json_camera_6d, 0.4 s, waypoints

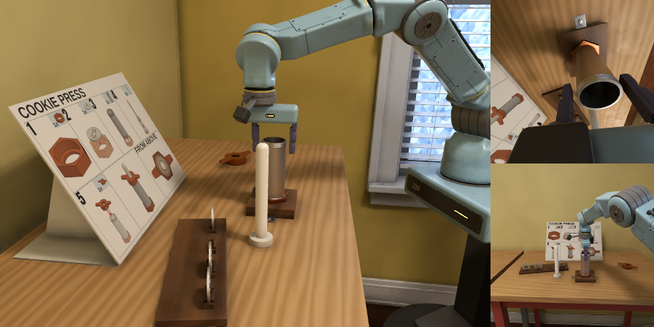R 28 -37 896, 0 94 33, 99 6 -16, 64. Base. Camera 1256, 0 -95 -33
{"arm": {"position": [0.028, -0.037, 0.896], "rotation": [0.168, -0.325, 0.931, 0.986, 0.057, -0.158], "gripper": 0.064}, "base": [0.000, 0.000, 0.000]}

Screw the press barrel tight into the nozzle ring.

{"arm": {"position": [0.036, -0.028, 0.871], "rotation": [-0.672, -0.247, 0.698, 0.741, -0.218, 0.635], "gripper": 0.064}, "base": [0.000, 0.000, 0.000]}
